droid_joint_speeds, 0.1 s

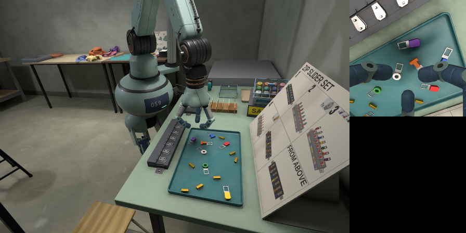R joints 6 30 111 1 32 -79, 446 -49 86, 0 0 -100, 31 95 0, 34, tips 0 -29 133, 20 12 132, -20 12 133. Torso joints 288. Base. Camera 878 -403 433, -75 46 -48, 56 82 -8

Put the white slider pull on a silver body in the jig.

[0.02, 0.18, -0.34, 0.00, 0.17, 0.41, 0.81, 0.000, 0.013, -0.003, 0.000, 0.000, 0.000, 0.000, 0.000, 0.000, 0.000, 0.000, 0.000, 0.00]
